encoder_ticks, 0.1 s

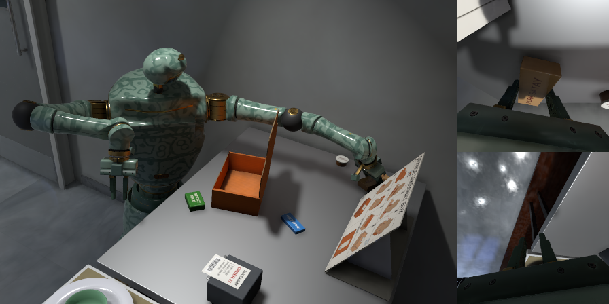R joints 138 41 -107 123 121 -99 123, 513 -173 94, 37 -9 -93, 22 97 -1, 26. L joints 117 59 -116 28 104 -94 105, 502 783 27, -14 51 -85, -96 -26 1, 52. Torso joints 175. Base. Camera 1643 -153 980, -81 24 -54, 25 97 6
3624,2520,833,3444,3421,919,3442,26,3381,2722,730,2369,3234,982,3239,52,175,0,0,2048

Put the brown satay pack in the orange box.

3621,2520,832,3444,3418,920,3442,26,3465,2724,690,2409,3253,912,3276,49,176,0,0,2048
